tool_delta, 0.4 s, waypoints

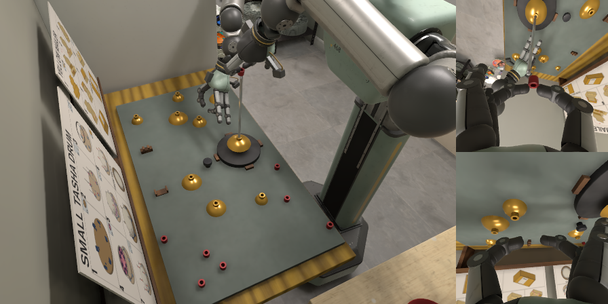R -79 705 846, -42 83 -37, 62 -4 -79, 25, tips 0 -22 129, 23 100 131, 0 20 131, -23 102 129. L 34 451 707, -29 85 45, -80 4 -59, 10, tips 0 16 129, 23 -79 145, 0 -11 131, -23 -77 145. Base. Camera 1680, 0 74 67, 100 0 0

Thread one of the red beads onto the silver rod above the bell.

R480454510529500544500t500500500i500502498m500500500r500500500 L493491499502500501490t500492496i500501500m500511493r500500500 B500500500
